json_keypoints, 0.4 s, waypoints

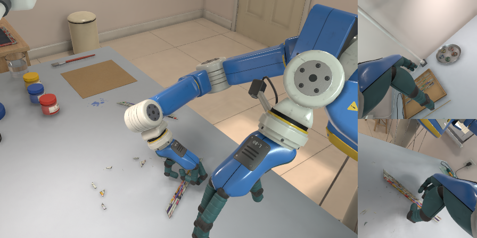R 460 -317 10, 0 0 -100, -49 87 0, 22, tips 17 21 106, 17 73 107, 6 44 74. L 611 -24 279, 0 0 -100, -100 0 0, 96, tips 15 12 123, 21 -106 124, 4 -106 125. Camera 878 190 692, -50 -64 -59, -79 61 1
{"right": {"points": [459.3, -316.6, 129.7, 469.9, -335.0, 9.7, 449.4, -298.3, 9.7], "thumb": [16.8, 21.3, 106.4], "index": [16.9, 72.8, 107.4], "middle": [6.5, 43.8, 73.8]}, "left": {"points": [611.2, -24.1, 399.2, 552.9, -23.9, 279.4, 668.9, -23.9, 279.1], "thumb": [15.2, 12.0, 123.1], "index": [21.2, -105.7, 124.2], "middle": [4.1, -106.2, 125.3]}}

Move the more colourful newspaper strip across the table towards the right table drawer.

{"right": {"points": [461.1, -317.6, 116.6, 471.1, -335.8, -3.5, 450.8, -298.6, -3.3], "thumb": [17.2, 21.5, 106.3], "index": [16.8, 72.9, 107.4], "middle": [6.5, 43.8, 73.7]}, "left": {"points": [611.3, -23.7, 399.2, 553.1, -23.6, 279.3, 669.1, -23.6, 279.1]}}
